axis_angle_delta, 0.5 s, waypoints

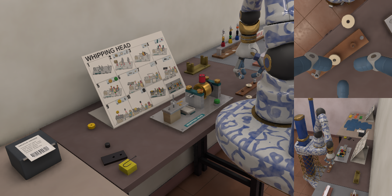R 310 -250 64, 0 0 -100, 94 34 0, 35, tips 0 -26 133, 22 13 133, -22 13 133. Base. Camera -265 811 581, 67 -59 -45, -69 -71 -9

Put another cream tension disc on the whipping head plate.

position: -0.1 -1.7 -2.5; rotation: -0.05 -0.12 -0.99 5.2; gripper: 3.6; thumb: 0.0 0.0 0.0; index: 0.1 0.0 0.0; middle: 0.0 0.0 0.0
base: 0.0 0.0 0.0
